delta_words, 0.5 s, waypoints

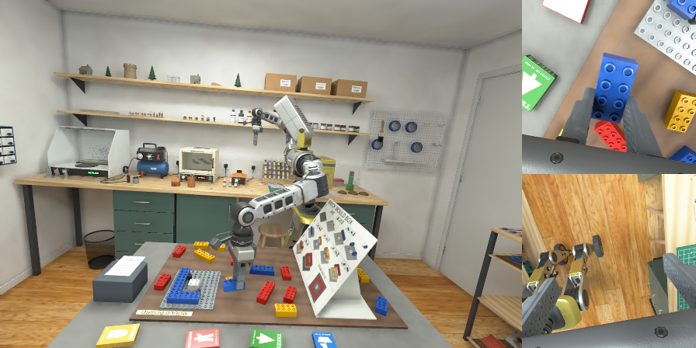R -34 96 1664, 0 100 0, -7 0 100, 110. L -36 452 642, -1 100 -7, -36 6 93, 30. Base. Camera 1379, 1 18 98, 100 -7 0

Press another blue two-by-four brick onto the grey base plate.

R right 0 L left 122 down 32 away 121 tipaway 3 cw 12 tipright 1 close 30 B500500500
